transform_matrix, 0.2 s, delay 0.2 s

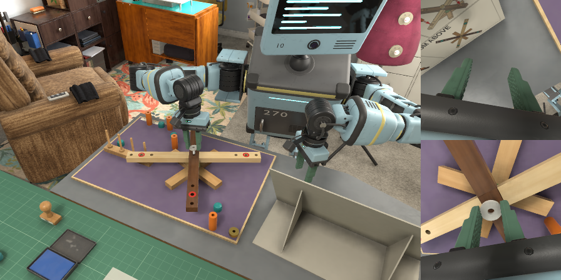R 405 -310 123, 10 8 -99, -3 -100 -8, 27. L 455 52 130, -1 -1 -100, -90 -44 1, 51. Base. Camera 1192 -79 798, -77 -17 -62, -22 97 1
right matrix: 0.995 -0.034 0.096 0.405 -0.042 -0.996 0.081 -0.310 0.092 -0.084 -0.992 0.123; gripper: 0.027
left matrix: 0.437 -0.899 -0.007 0.455 -0.899 -0.437 -0.005 0.052 0.002 0.008 -1.000 0.130; gripper: 0.051
base: 0.000 0.000 0.000

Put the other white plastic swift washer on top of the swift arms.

right matrix: 0.995 -0.034 0.095 0.404 -0.042 -0.996 0.080 -0.309 0.092 -0.084 -0.992 0.114; gripper: 0.000
left matrix: 0.437 -0.899 -0.007 0.456 -0.899 -0.437 -0.005 0.052 0.002 0.008 -1.000 0.130
